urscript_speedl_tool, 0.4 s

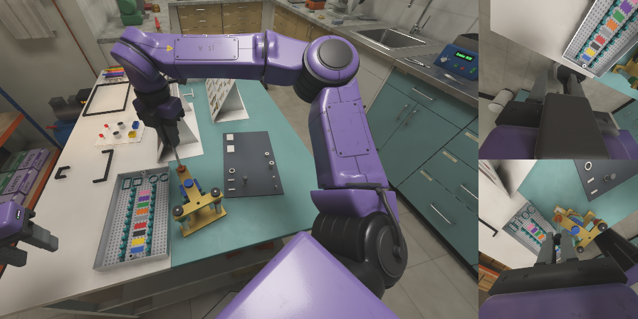R -183 346 372, 0 100 0, 96 0 -28, 15. L -402 399 111, 0 100 0, 86 0 51, 42. Base. Head -40 49. Camera 600, 0 75 66, 100 0 0

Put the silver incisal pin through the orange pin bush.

speedl(in_tool([0.001, 0.000, 0.062, 0.00, 0.00, 0.00]), a=5) # right
rq_move(231) # right
speedl(in_tool([0.000, 0.000, 0.000, 0.00, 0.00, 0.00]), a=5) # left
rq_move(142) # left
set_base([0.000, 0.000, 0.000])
set_head([0.00, 0.00])
